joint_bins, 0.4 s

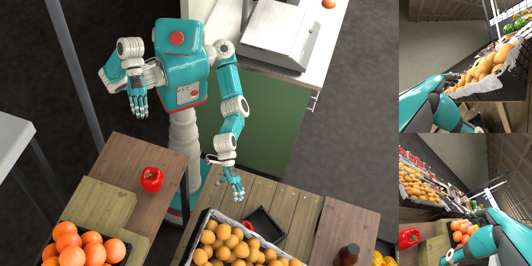R joints 151 35 -76 57 -106 107 -161, 331 -226 613, 29 -13 -95, 95 -10 31, 63, tips 10 -8 81, 14 69 82, 3 70 83, -8 70 80, -19 69 68. L joints 72 -6 -38 59 9 -61 66, 531 -48 306, 40 -46 -79, -91 -29 -29, 63, tips 9 19 75, 14 -81 75, 2 -81 75, -9 -82 73, -19 -79 59. Torso joints 404. Camera 1109 -369 1689, -50 20 -84, 38 93 0

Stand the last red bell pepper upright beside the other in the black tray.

129 126 128 125 128 128 127 255 128 128 128 128 128 128 128 128 128 128 128 128 128 128 128 168 116 69 119 176 135 155 254 128 128 128 128 128 128 128 128 128 128 128 128 128 128 128 127
